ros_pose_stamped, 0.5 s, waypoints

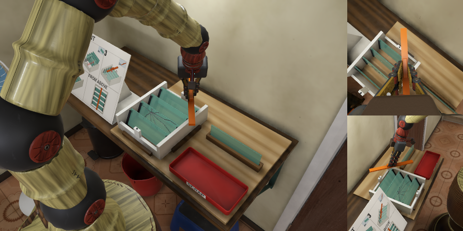R 533 242 182, 18 25 -95, 80 -60 -1, 13. Camera 47 -355 851, 39 58 -72, 81 -59 -3
pose: {position: {x: 0.5333, y: 0.2419, z: 0.1819}, orientation: {x: -0.884, y: -0.440, z: -0.139, w: 0.073}}
gripper: {position: 0.0131}

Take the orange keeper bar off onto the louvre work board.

pose: {position: {x: 0.6215, y: 0.1837, z: 0.1719}, orientation: {x: -0.709, y: -0.688, z: -0.114, w: 0.107}}
gripper: {position: 0.0000}
